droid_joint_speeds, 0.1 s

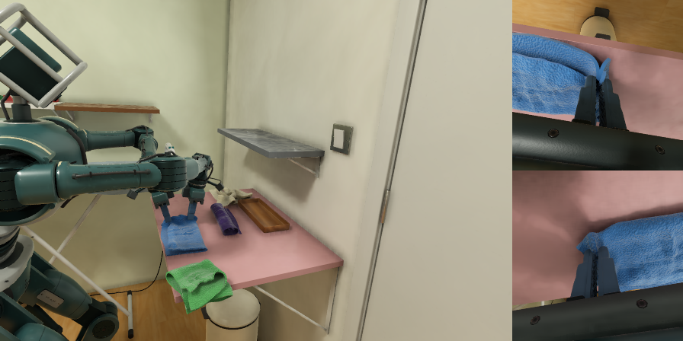R joints 90 -1 -99 64 104 -82 -114, 474 71 39, -15 8 -99, -6 -100 -7, 4. L joints 90 28 -99 121 70 -86 92, 391 73 40, 26 6 -96, 4 100 7, 6. Torso joints 331. Base. Camera 261 -924 490, 41 88 -26, 91 -41 7

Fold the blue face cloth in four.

[0.05, 0.46, 0.19, 0.51, 0.05, 0.13, 0.06, 0.99, 0.14, -0.36, 0.12, -0.19, 0.27, -0.31, 0.14, 0.98, 0.001, 0.000, 0.000, 0.00]
